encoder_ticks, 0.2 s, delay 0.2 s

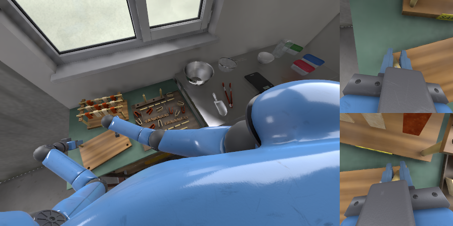R joints -45 37 51 -15 -63 34, 577 205 68, 46 13 -88, 26 -97 0, 18. L joints 38 13 87 22 -82 -51, 526 460 68, 47 -11 -88, -23 -97 -1, 18. Torso joints 719. Base. Camera 86 -30 829, 47 -19 -86, -38 -92 0
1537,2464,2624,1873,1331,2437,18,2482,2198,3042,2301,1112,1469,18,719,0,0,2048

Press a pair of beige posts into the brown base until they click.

1539,2472,2598,1877,1340,2437,0,2481,2199,3026,2299,1122,1466,0,717,0,0,2048
